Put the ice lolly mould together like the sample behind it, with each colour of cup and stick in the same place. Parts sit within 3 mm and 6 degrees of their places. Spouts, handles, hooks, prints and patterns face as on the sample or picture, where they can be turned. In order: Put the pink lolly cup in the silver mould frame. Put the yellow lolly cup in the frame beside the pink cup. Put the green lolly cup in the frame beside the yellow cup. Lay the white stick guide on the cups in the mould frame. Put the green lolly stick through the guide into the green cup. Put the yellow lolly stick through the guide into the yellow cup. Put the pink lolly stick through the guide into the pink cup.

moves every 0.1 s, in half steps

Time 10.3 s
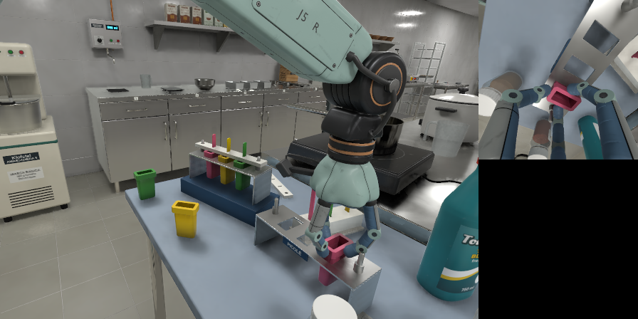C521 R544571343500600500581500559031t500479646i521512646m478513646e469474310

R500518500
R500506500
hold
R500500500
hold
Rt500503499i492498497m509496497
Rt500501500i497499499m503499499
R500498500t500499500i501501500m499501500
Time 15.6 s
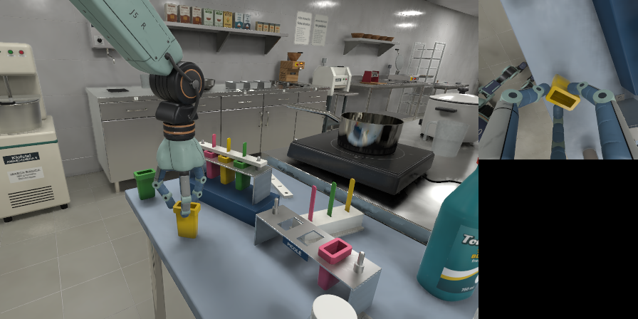C521 R476576379499600500598501483035t500476647i522513647m477513647e436457325

Rt500507497i490494496m510495496
Rt500509497i488493495m512494495
hold
Ri489494495
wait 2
R500482500
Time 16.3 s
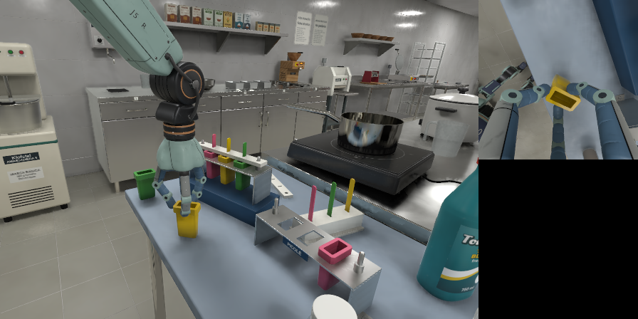C521 R476575379499600500598501483032t500477646i521512646m478513646e436457325

R502460498
R513430494500496500500
R528408488500490500500
R550402478498482500500
R572410469498474500500
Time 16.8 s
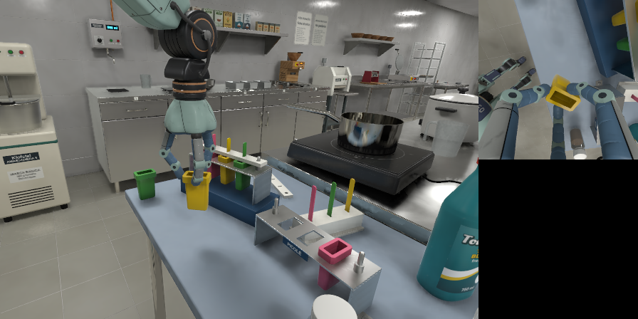C521 R484554376500600500600500493032t500477646i521512646m478513646e434451317

R592426460498466500500
R603442454498460500500
R607460453500460500500
R611470452500458500500
R616482450498456500500
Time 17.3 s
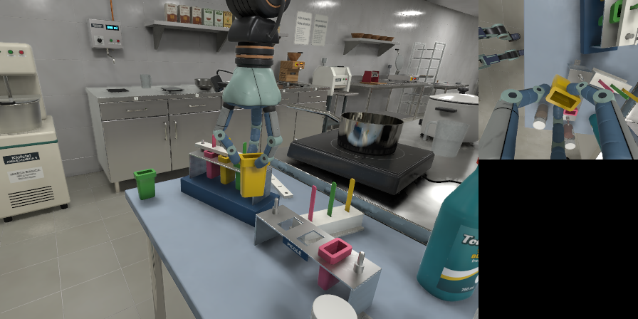C521 R513541364499600500596501530032t500477646i521512646m478513646e444454313

R616494450498456500500
R605514453498460500500
R590532460498466500500i489495495m510494496
R561544474500476498500
R531546487500488498500
